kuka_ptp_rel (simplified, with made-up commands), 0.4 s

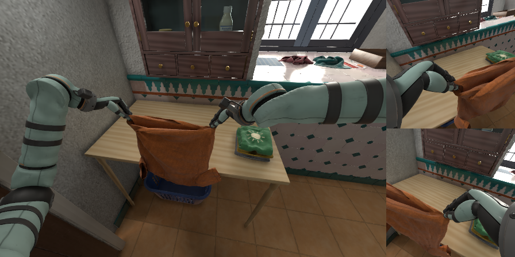R joints 115 55 -95 112 76 -47 126, 513 19 1090, 0 57 -82, 100 1 0, 0, tips 13 38 104, 18 44 106, 3 39 106. L joints 38 50 16 104 111 -114 73, 511 321 1091, 0 -57 -82, -100 -1 1, 0, tips 14 -35 105, 18 -44 106, 3 -38 105. Torso joints 245. Base. Head 10 33. Camera 145 17 1381, 75 14 -64, 17 -98 -2

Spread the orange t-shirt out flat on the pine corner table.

R: PTP_REL {A1 -3.22, A2 1.60, A3 7.17, A4 3.22, A5 -0.23, A6 -6.91, A7 1.72}
L: PTP_REL {A1 -4.15, A2 11.69, A3 -4.17, A4 2.83, A5 1.37, A6 15.99, A7 -4.47}
SET_torso({t1 -38.0})
